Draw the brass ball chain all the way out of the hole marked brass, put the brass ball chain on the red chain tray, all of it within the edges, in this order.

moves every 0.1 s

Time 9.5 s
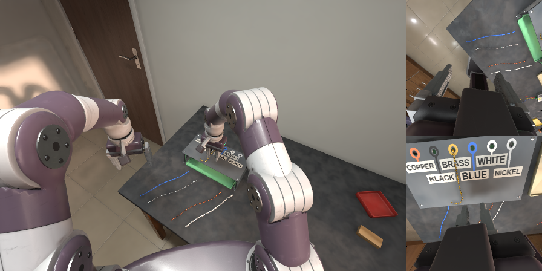C548 R511670376501600498589499455026e526566328 L443638342500600500599500516094e448543284

R493521519502508501500
R495513512502505501500
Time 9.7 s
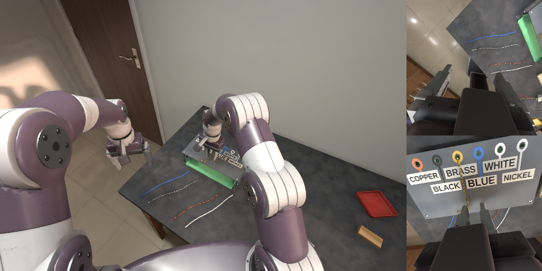C548 R510675381500600499586499450026e525571332 L443638342500600500599500516094e448543284

R498507507501503500500
R499502503
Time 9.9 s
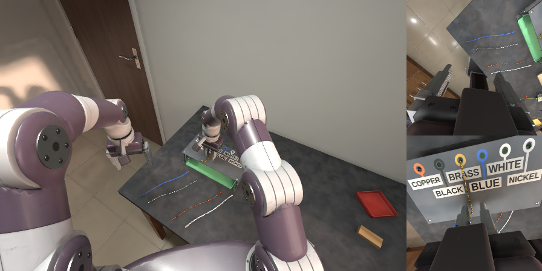C548 R509677382500600499585499448026e524574333 L443638342500600500599500516094e448543284

hold
R500499500
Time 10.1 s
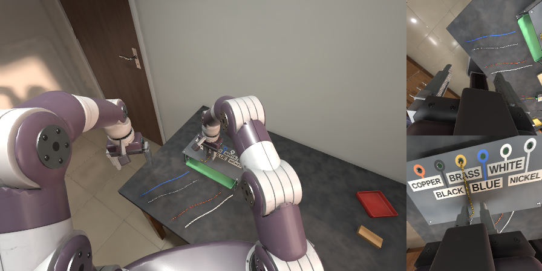C548 R509678383500600500585499448026e524574333 L443638342500600500599500516094e448543284

hold
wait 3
R501498498
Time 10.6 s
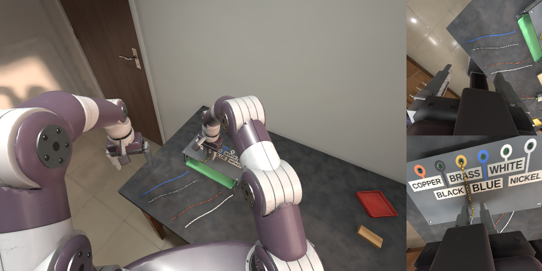C548 R509678383500600500585499448026e524574333 L443638342500600500599500516094e448543284

hold
hold
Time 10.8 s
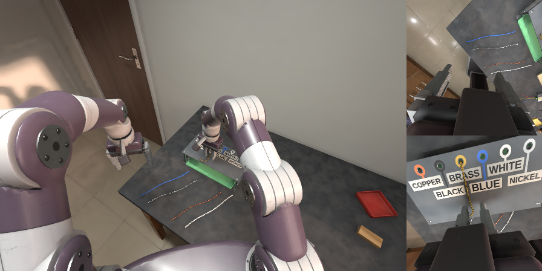C548 R509677383500600500585500448026e524574333 L443638342500600500599500516094e448543284

hold
R499500499
R499502500
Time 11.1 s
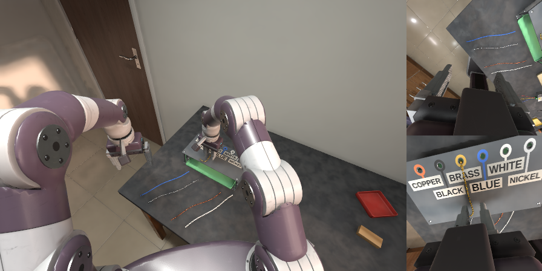C548 R509678383500600500585499448026e524574333 L443638342500600500599500516094e448543284

R498504501
R498504501
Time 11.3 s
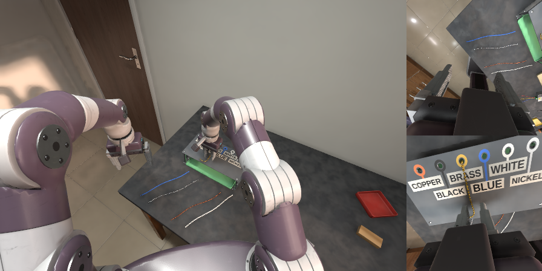C548 R508679383500600500585499448026e524575334 L443638342500600500599500516094e448543284

R498504501
R499504500
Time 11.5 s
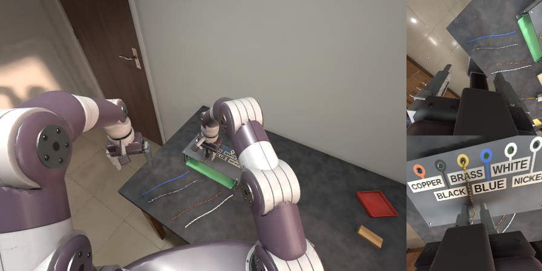C548 R508680384500600500585499448026e523576334 L443638342500600500599500516094e448543284

R499504500501500501500
R499504500
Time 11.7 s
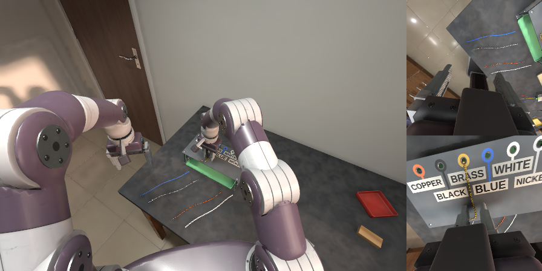C548 R508681384500600500585500448026e523576334 L443638342500600500599500516094e448543284

R500504499500500500500
R500504499
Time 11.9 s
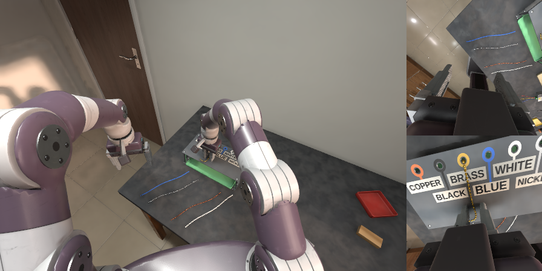C548 R508682384500600500585500448026e523577335 L443638342500600500599500516094e448543284

R500504499
R501505499
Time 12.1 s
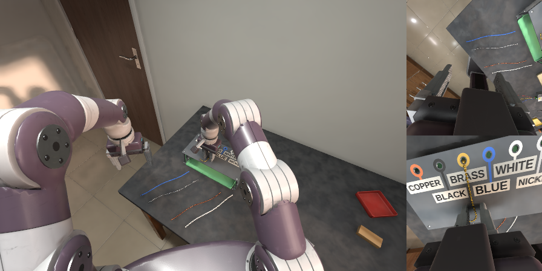C548 R508682384500600500585500448026e523578335 L443638342500600500599500516094e448543285

R500499499
hold
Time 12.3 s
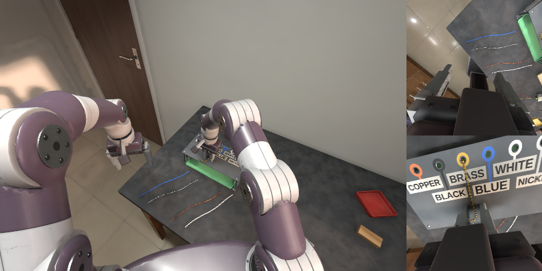C548 R508682384500600500585500448026e523578335 L443638343500600500599500516094e448543285

hold
R501499499
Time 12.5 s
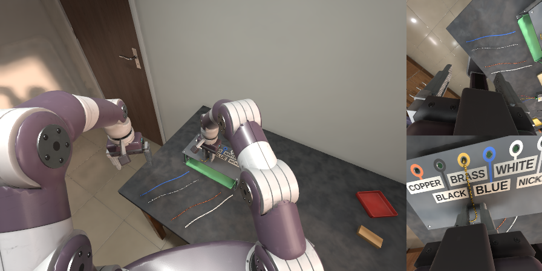C548 R508682384500600500585500448026e523578335 L443638342500600500599500516094e448543284

hold
hold
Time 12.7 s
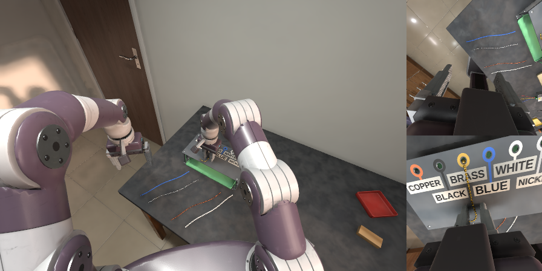C548 R508682384500600500585500448026e523578335 L443638342500600500599500516094e448543284

R501499499500500500474
hold
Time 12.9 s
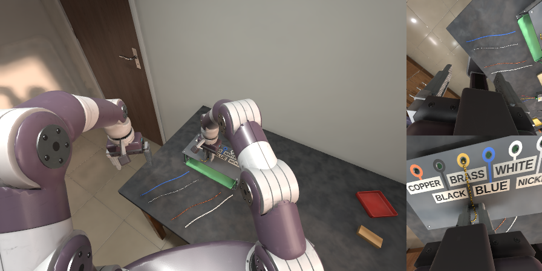C548 R508682384500600500585500448006e523578335 L443638342500600500599500516094e448543284

hold
hold
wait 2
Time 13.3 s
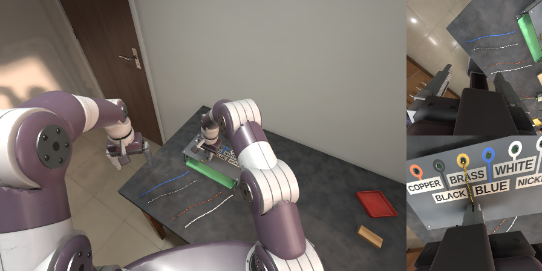C548 R508682384500600500585500448003e523578335 L443638342500600500599500516094e448543284

R500497500501500500500
R501493501
